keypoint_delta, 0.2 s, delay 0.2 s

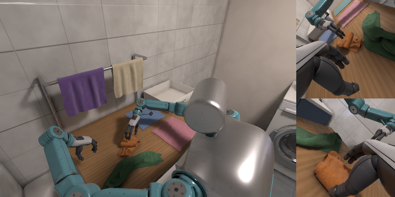R -113 705 704, -15 93 -33, -41 -36 -84, 74, tips 15 2 124, 21 91 125, 4 92 125. L -315 630 501, 1 100 0, -66 1 -75, 50, tips 15 -14 124, 21 -79 126, 4 -79 125. Base. Camera 762, -1 51 86, 100 1 0

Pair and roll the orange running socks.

R498527496500501501497495495t500500500i500500500m500500500 L500500500497500497503500504t500500500i500499499m500500500
